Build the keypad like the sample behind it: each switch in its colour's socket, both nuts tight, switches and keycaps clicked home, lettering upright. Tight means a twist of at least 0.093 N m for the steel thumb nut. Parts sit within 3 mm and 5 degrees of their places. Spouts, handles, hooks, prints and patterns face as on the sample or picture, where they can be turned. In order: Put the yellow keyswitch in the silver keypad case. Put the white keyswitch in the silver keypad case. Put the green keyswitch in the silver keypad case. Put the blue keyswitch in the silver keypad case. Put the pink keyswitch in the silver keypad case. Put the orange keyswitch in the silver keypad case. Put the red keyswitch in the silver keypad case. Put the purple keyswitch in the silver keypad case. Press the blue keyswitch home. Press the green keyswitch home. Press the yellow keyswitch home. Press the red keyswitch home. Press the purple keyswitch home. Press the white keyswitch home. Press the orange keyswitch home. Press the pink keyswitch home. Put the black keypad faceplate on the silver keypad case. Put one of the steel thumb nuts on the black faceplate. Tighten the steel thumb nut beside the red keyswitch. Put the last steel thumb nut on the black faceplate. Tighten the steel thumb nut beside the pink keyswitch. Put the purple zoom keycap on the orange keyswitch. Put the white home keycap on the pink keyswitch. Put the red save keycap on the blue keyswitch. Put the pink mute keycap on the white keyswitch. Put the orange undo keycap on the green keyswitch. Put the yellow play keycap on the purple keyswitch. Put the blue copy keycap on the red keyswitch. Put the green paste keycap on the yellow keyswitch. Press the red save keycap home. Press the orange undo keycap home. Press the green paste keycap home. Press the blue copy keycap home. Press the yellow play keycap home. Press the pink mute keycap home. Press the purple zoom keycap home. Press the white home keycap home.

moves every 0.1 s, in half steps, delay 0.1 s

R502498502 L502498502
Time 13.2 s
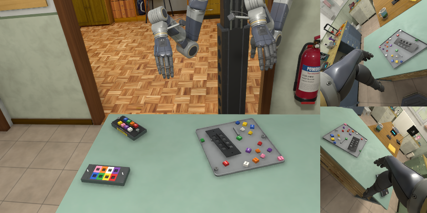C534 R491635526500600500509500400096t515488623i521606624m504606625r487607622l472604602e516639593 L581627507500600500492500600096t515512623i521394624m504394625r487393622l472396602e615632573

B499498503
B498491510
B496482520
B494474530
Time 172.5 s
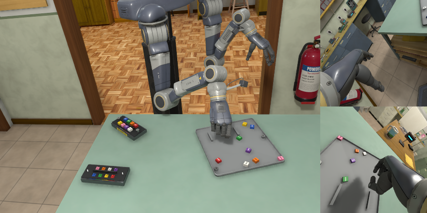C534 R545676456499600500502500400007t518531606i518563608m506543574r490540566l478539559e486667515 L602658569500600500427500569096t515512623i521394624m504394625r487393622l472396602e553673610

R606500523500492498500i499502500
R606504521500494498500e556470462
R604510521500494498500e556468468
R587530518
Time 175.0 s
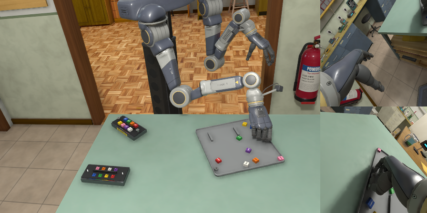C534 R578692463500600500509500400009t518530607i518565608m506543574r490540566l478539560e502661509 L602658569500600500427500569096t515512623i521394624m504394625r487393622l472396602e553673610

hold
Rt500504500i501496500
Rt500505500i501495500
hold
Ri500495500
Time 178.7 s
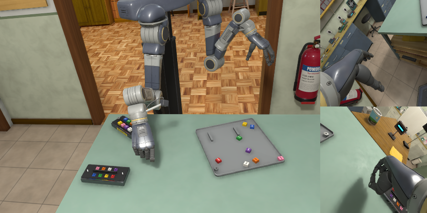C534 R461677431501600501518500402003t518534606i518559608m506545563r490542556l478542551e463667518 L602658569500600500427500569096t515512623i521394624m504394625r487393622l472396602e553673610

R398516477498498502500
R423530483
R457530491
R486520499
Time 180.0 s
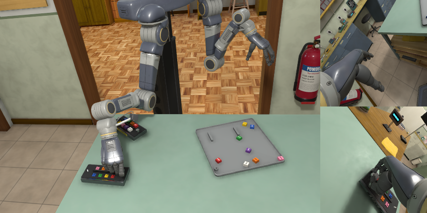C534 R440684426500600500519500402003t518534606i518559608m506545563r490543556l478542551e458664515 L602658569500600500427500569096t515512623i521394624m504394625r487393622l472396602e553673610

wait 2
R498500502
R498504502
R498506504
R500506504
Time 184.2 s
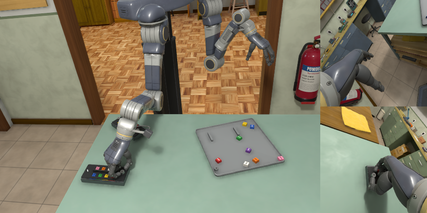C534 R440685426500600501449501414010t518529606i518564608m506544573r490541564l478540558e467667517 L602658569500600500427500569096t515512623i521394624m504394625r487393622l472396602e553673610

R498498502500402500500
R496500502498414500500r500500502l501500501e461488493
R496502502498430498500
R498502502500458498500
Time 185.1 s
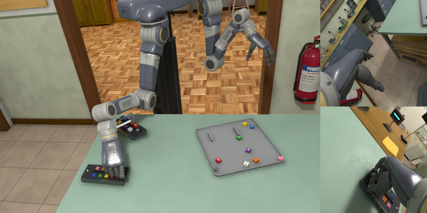C534 R439686426500600500519500402010t518529606i518564608m506543574r490540566l479539560e458665516 L602658569500600500427500569096t515512623i521394624m504394625r487393622l472396602e553673610

Rt500505500i500495500
Ri500495500
Ri501495500
Rt500497500i501495500
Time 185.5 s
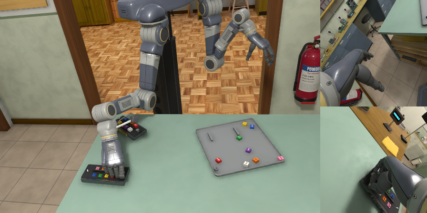C534 R439686426500600500519500402003t518533606i518560609m506543574r490540566l479539560e459665516 L602658569500600500427500569096t515512623i521394624m504394625r487393622l472396602e553673610

Rt500499500i500498499r500500499
Rt500502498i500497497m500500498r500500498l500501498
Rt500505497i501495496m500500497r500500497l501500497
R500498504500502500500m500500497r500500497l501501497
R500496504500510500500t500505498i501493497m500500497r500500497l501501497
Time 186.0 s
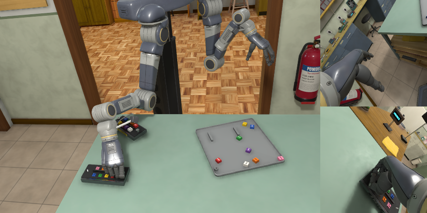C534 R439686426500600500519500402003t518534605i518559608m506544572r490540564l479539558e459665516 L602658569500600500427500569096t515512623i521394624m504394625r487393622l472396602e553673610

R500496504500524500500m500500497r500500497
R500498504500550500500m500500497r500500497l500500498
R500498504500578500500m500500497r500500497l500500498
R500498506500592500500
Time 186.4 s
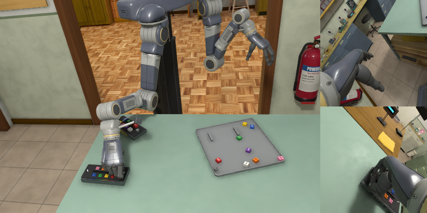C534 R439686426500600501490501400003t518534606i518559608m506544568r490540561l479540555e464667518 L602658569500600500427500569096t515512623i521394624m504394625r487393622l472396602e553673610

R500500506500598500500m500500497r500501497l500501498
R500500506500602500500
R500498506500602500500m500500497l500501498e513486461
R500500506500602502500m500501498r499501498
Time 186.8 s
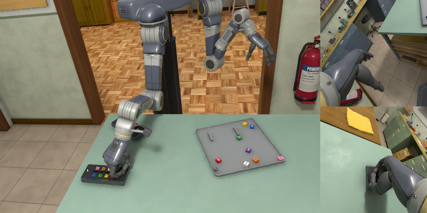C534 R439686426501600500425500434003t518534606i518559608m506544565r490541558l479541553e469666514 L602658569500600500427500569096t515512623i521394624m504394625r487393622l472396602e553673610

R502500504500602502500
R502498504500600500500
R502498504500600498500
R502498504500596500500
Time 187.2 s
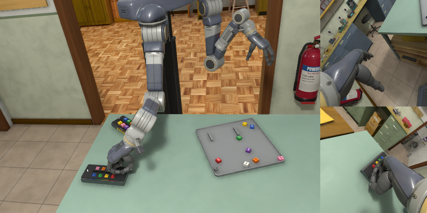C534 R440686427500600500401500515003t518534606i518559608m506545563r490542556l478541551e473657498 L602658569500600500427500569096t515512623i521394624m504394625r487393622l472396602e553673610

R502498504500588500500
R502498504500562500500
R500498504500534500500
R500498504500514500500
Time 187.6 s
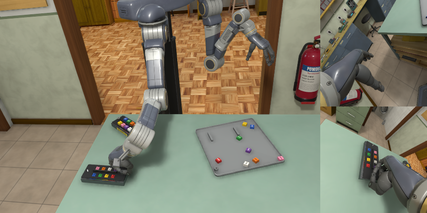C534 R440686427500600500419500558003t518534606i518559608m506545563r490542556l478541551e475647487 L602658569500600500427500569096t515512623i521394624m504394625r487393622l472396602e553673610

hold
hold
R500496504t500503499i501494497r500501500
R500494504498494498500t500501500i500498499
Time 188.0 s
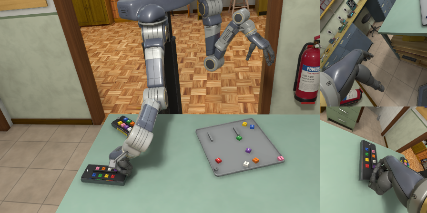C534 R440686427499600501421499561003t518534606i518559608m506545563r490542556l478541551e475646486 L602658569500600500427500568096t515512623i521394624m504394625r487393622l472396602e553673610

R500494502498476500500t500499500i500501500r500499500
R500494502500454500500t500498500i500503500r500499500
R498496500500428500500t500496500i500504500e486552555
R498498500500408500500i499505500m500500501
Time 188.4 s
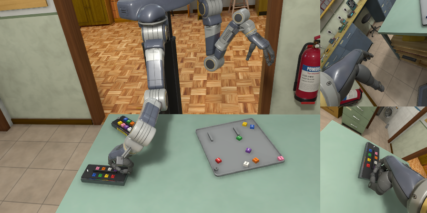C534 R440685427500600500405500531006t518532606i518561608m506545563r490541556l478541551e473654494 L602658569500600500427500568096t515512623i521394624m504394625r487393622l472396602e553673610

R500498502500400500500m500499505r500499502l500499504
R500498502498400500500m500498507r500499506l500499503
R498498500498400500500m500499507r500499505l501498504
R498498500500400500500m500500506l501499504
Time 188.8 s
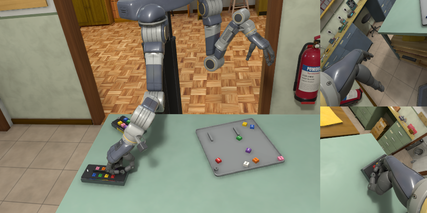C534 R440685426500600500415500448009t518530606i517565608m506543571r490540561l478540555e470665510 L602658569500600500427500569096t515512623i521394624m504394625r487393622l472396602e553673610

R498498502500400500500r500500502l501499504
R498498502500400500500i500500499r500500502l500500503e476512536
R498498500500398500500t499500500r500500502
R498500500500400500500m500500501r500500502l500500501
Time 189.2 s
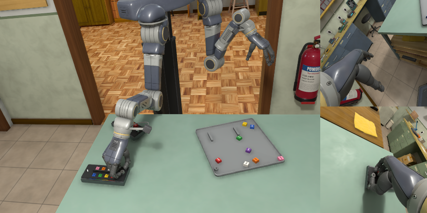C534 R440685426500600501466501406010t518530606i518565608m506543573r490540564l478539559e465667518 L602658569500600500427500569096t515512623i521394624m504394625r487393622l472396602e553673610

R498500500498414498500r500500502
R498502502498430498500r500500502
R498502502500458500500
R500502502500484500500
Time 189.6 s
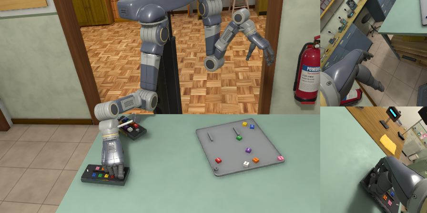C534 R439686426500600500517500401009t517530606i518565608m506543574r490540566l478539559e459665516 L602658569500600500427500569096t515512623i521394624m504394625r487393622l472396602e553673610

R500502504500496500500
hold
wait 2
Rt500505500i500495500
hold
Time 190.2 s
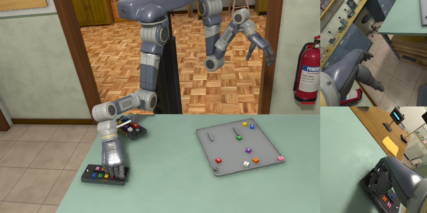C534 R439686426500600500519500402008t517530606i518564608m506543574r490540566l478539559e459665516 L602658569500600500427500569096t515512623i521394624m504394625r487393622l472396602e553673610

hold
Rt500501500i500495500
Rt500497500
Rt500499499i500498499
R500498502t501502498i501497497m500500498r500501498l501500498
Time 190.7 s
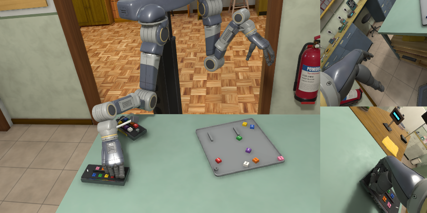C534 R439686426500600500519500402004t517532606i518559608m506543574r490540566l478539559e459665516 L602658569500600500427500569096t515512623i521394624m504394625r487393622l472396602e553673610

Rt501505498i501495497m500500497r500500497
R500498504500504500500m500500497l501501497
R500496504500514500500t500505498i501494497m500500497r500500497
R500498504500536500500i501493497m500500497r500500497l501500498
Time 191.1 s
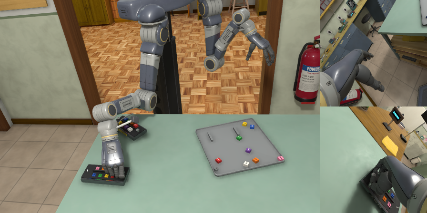C534 R439686426500600500514500401003t518534606i518559608m507543571r490540563l479540556e460665516 L602658569500600500427500569096t515512623i521394624m504394625r487393622l472396602e553673610

R500498504500566500500m500500497r500500497l500500498
R500498504500586500500m500500497r500500497l500500498
R500500506500596500500m500500497l500500498e526506504
R500500506500600500500m500500497r500501497l500501498
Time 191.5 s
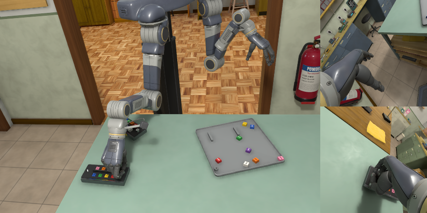C534 R439686426500600500455500411002t517534606i518559608m507543567r490540560l479540554e466668518 L602658569500600500427500568096t515512623i521394624m504394625r487393622l472396602e553673610

R500500506500602500500
R500498504500602500500t500505498m500501497l500501498
R500498504500602502500r500501498
R500498504500602502500
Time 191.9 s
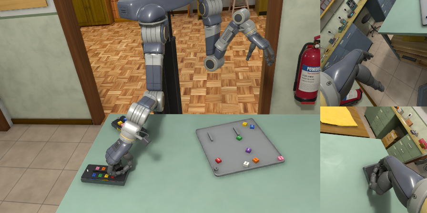C534 R439686426500600500405500468003t518534606i518559608m507544563r490541557l478541552e471664508 L602658569500600500427500569096t515512623i521394624m504394625r487393622l472396602e553673610

R500498504500600500500e511452423
R502498504500598500500m500501499r499502499l500501499
R502498504500594500500
R502498504500576500500
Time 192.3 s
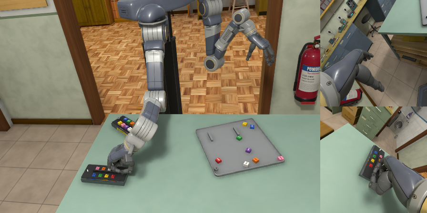C534 R440686426500600500409500541003t517534606i518559608m507545562r490543556l478542551e474652492 L602658569500600500427500569096t515512623i521394624m504394625r487393622l472396602e553673610

R502498504500548500500
R500498504500522500500
R500498504498508500500
hold
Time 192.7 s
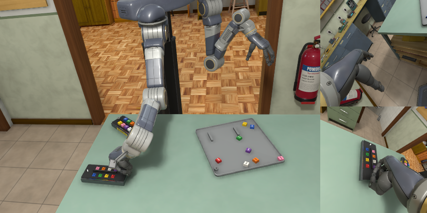C534 R440686426499600500421499561003t518534606i518559608m507545562r490543556l478542550e474646486 L602658569500600500427500569096t515512623i521394624m504394625r487393622l472396602e553673610

hold
R500496504t500504498i501495497
R500494504500494498500t500501499i500498499
R500494504500474500500t500499500i500501500
R498494502500452500500t500497500i500502500
